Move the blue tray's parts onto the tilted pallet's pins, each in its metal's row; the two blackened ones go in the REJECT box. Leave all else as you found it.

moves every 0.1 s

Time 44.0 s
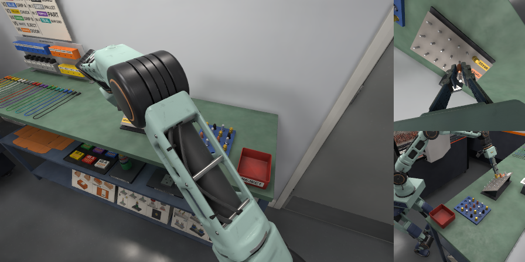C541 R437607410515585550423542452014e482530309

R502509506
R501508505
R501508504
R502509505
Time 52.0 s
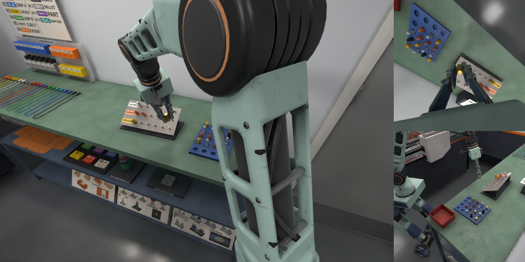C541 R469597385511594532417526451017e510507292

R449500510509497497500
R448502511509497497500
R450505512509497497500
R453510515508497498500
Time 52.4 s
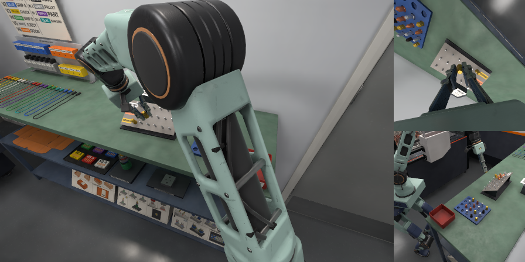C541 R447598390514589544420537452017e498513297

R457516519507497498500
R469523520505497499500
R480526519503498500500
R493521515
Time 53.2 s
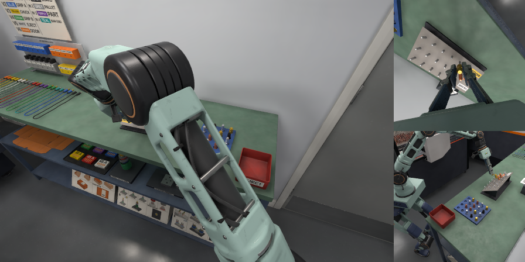C541 R435611400514586550422541452017e484526305

R500499500
hold
hold
R500505503500500499500
R501510506499500499500
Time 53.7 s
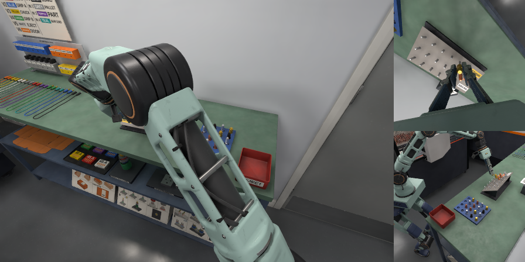C541 R435612400515586550423541452017e484526306

R501512507
R501509506
R501507504500500500500
R502507504
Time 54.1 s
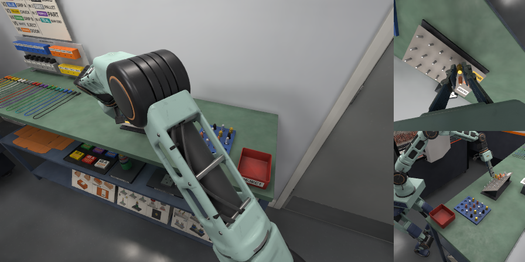C541 R435616403515586549423541451017e483529308

R502510506
R502512507
R502511506
R502507504
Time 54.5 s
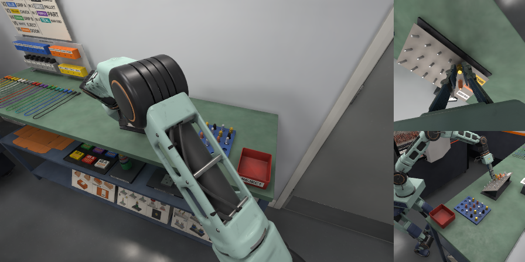C541 R436621405515586549423541451017e482531310

R501503502
hold
hold
R500500500500500500510
hold
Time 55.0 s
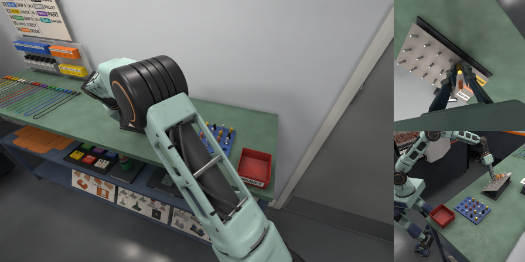C541 R436621406515586549423541451018e482532311

hold
hold
hold
hold
R499493496
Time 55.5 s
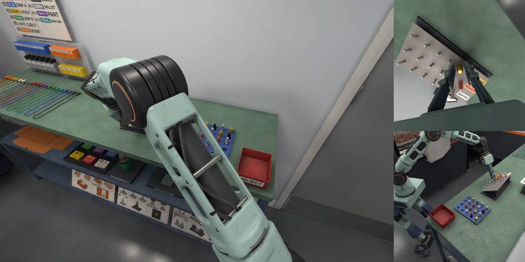C541 R436621406515586549423541451027e482532311

R498485491
R497474484
R500467480
R515467477497501501500
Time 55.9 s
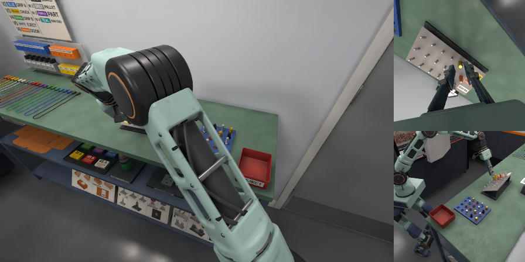C541 R436611400515586549423541451027e485526305

R532473476495502502500
R545482480492503503500
R550491483490504503500
R553498487490504504500
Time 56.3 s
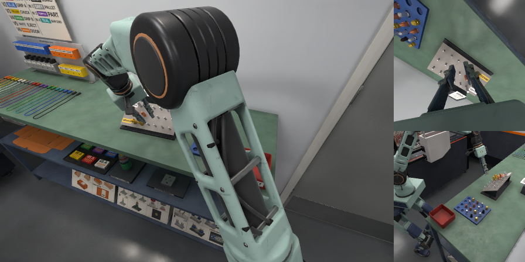C541 R453603391513591540419533451027e498514299

R554501489490504504500
R555502490489504504500
R554504491489504504500
R552505491490504504500
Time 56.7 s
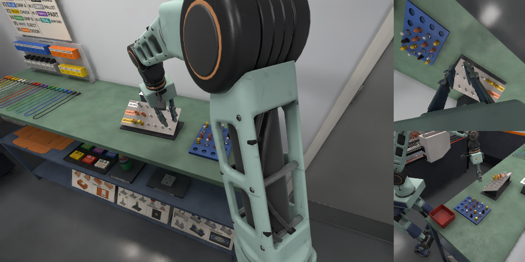C541 R476603386508596525415520451027e511509296

R554504491490504503500
R553505491490503503500
R552508491490503504500
R552511491490504504500
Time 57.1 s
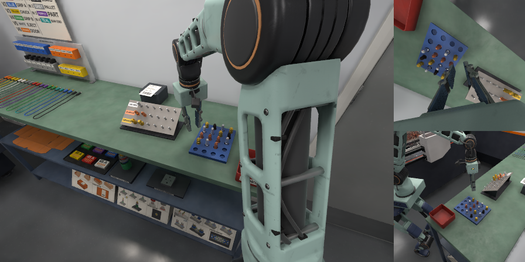C541 R500606383504599511412508454027e520507296

R550514492491504503500
R543520493493502502500
R532523495496501501500
R519521497
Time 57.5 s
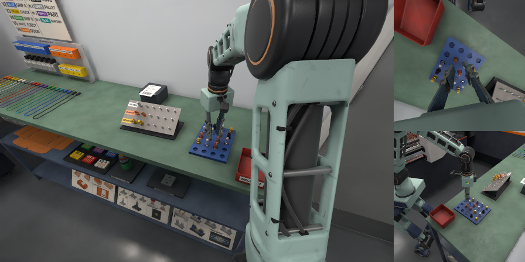C541 R517613380500600501410500456027e526508299

R508516498
R502508499
hold
hold
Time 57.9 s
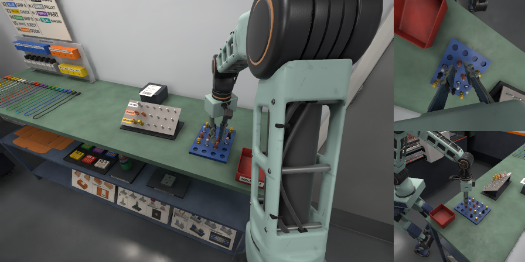C541 R520618379500600500410500457027e526509301

hold
hold
R500504501
R501508501499501501500
R501513501
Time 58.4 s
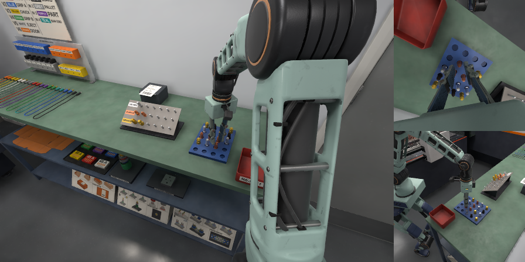C541 R520621379499600499410499457027e526509302

R500516501500500500500
R500517500
R500514499
R500510500
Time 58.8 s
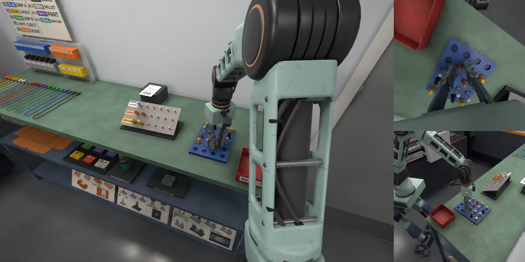C541 R520627379500600499410500457027e526511305

R500507500
R500504500
hold
hold
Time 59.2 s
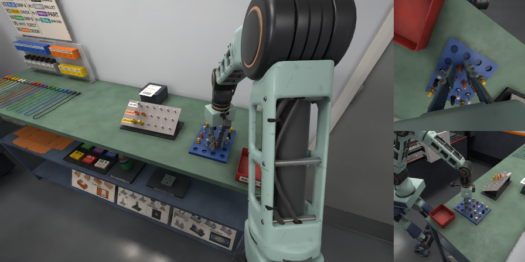C541 R520629379500600500410500457027e526511306

R500500500500500500473
hold
hold
hold
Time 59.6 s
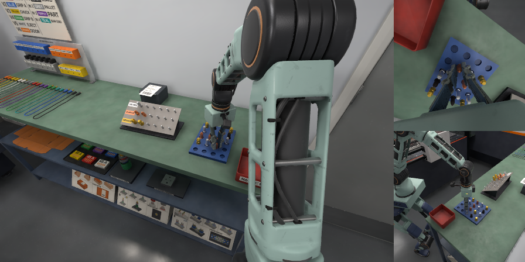C541 R520629379500600500410500457014e526511306

hold
hold
R500492500
R500483500
R500471500
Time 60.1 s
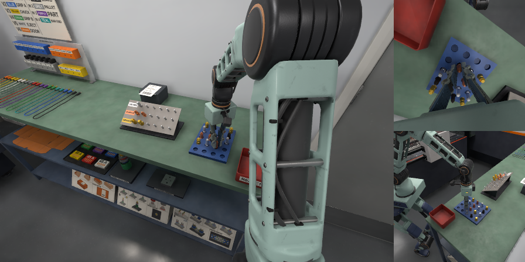C541 R520625379500600500410500457013e526511304

R498462500
R491456503501499499500
R481455506503498498500
R468463509506496497500
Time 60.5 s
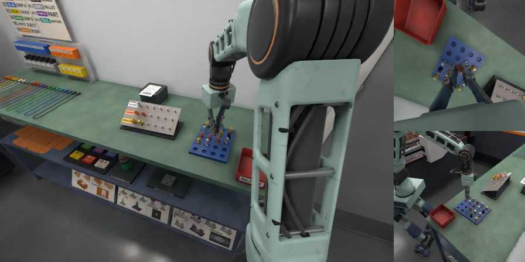C541 R516607381501600502410502456013e525507297

R460474511508495496500
R453482514509494496500
R451488514510493495500
R449493515511493495500
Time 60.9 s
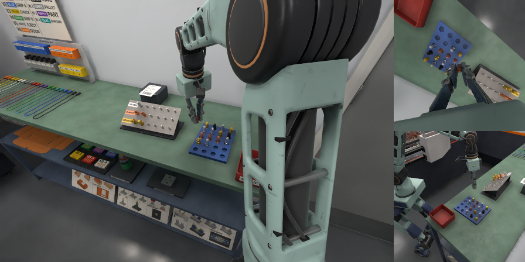C541 R497598386507599515415514449013e520507295

R449495514511494496500
R450497515510494496500
R450499515510493495500
R449500516510493495500
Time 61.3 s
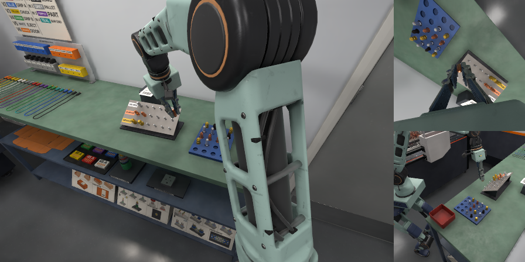C541 R475597392512594531422528444013e510510297

R450501516511493496500
R451503517510493496500
R453506519510494496500
R461512520507496498500
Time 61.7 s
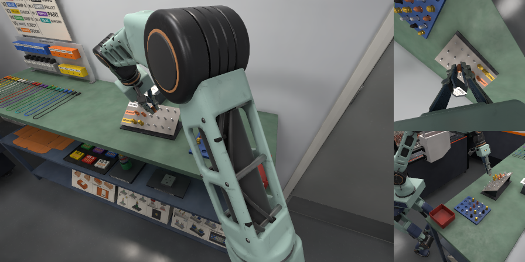C541 R454598400514588545430541442013e498516302

R471516519504497499500
R484515515
R494512510
R500506504
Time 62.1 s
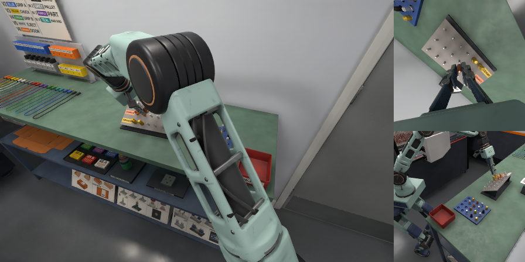C541 R445604406514586549431544442013e491523308

R501502501501500500500
hold
hold
hold
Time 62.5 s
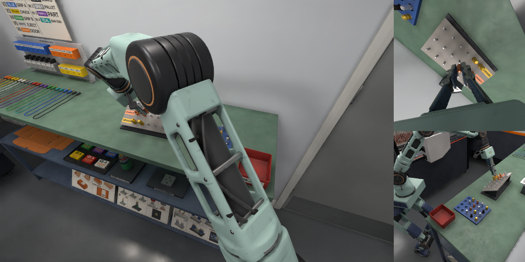C541 R445605406514586549432545442013e491523307

R501506503
R502511505
R503512506
R502509505
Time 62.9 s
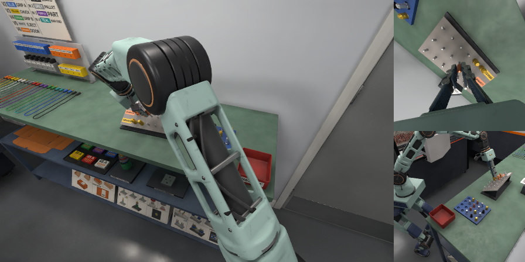C541 R446608408514586549432544442013e490524309

R502508505
R502508505
R502509506
R502511507
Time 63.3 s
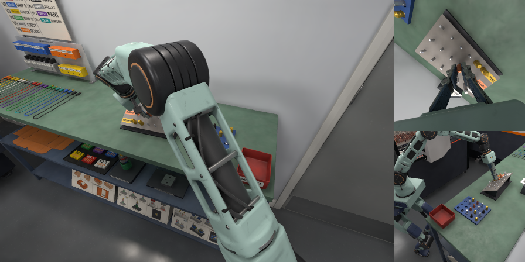C541 R446613411514586549431544442013e490526311

R502510506
R502507504501500500500
R501503502
hold
